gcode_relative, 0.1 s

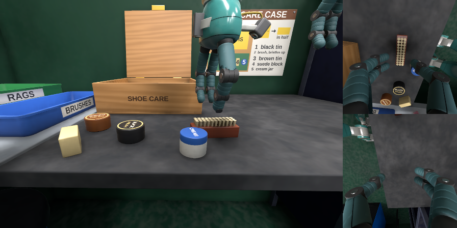R 435 -293 180, 0 -1 -100, 100 -1 0, 63, tips 0 -41 145, 12 40 147, -12 40 147. L 438 -75 75, 2 1 -100, -100 -7 -2, 46, tips 0 32 146, 12 -31 146, -12 -30 146. Base. Head 0 17. Camera 182 0 124, 96 0 -29, 0 -100 0

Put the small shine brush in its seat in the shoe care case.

T1 G91 G1 X0.0 Y0.0 Z0.0 A0.0 B0.0 C0.0 S63.7
T2 G91 G1 X0.2 Y-2.2 Z-0.8 A0.0 B0.0 C0.0 S45.4
